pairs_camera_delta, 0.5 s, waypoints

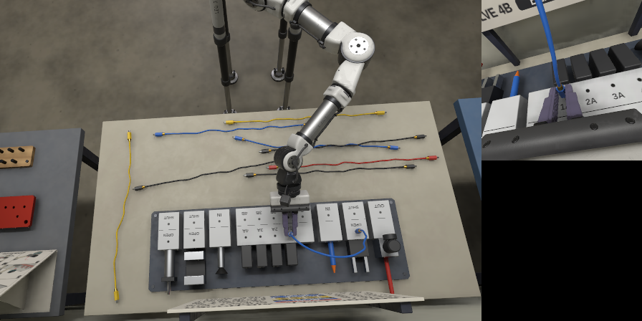R 148 211 1011, 7 96 26, -100 6 4, 14. Base. Camera 1110, -4 -33 -94

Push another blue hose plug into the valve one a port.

position x=+1 y=+6 z=+17 rotation rx=+0.1 ry=-0.5 rz=+0.1 grip=-13 | base forward=+0 left=+0 turn_left=+0.0
